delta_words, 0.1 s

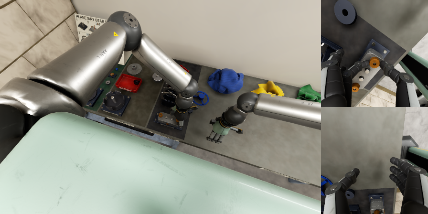R 304 702 209, 0 100 0, -32 0 -95, 73, tips 0 -46 145, 23 45 147, 0 45 147, -23 45 147. L 105 703 283, 0 100 0, 18 0 -98, 22, tips 0 21 144, 23 -77 145, 0 -19 147, -23 -79 145. Base. Head 19 62. Camera 1636, 0 88 47, 100 0 0

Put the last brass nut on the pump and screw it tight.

R right 0 tipaway 0 open 1t500500500i500500500m500500500r500500500 L up 2 ccw 12 open 1t500501500i500500500m500500500r500500500 B500500500
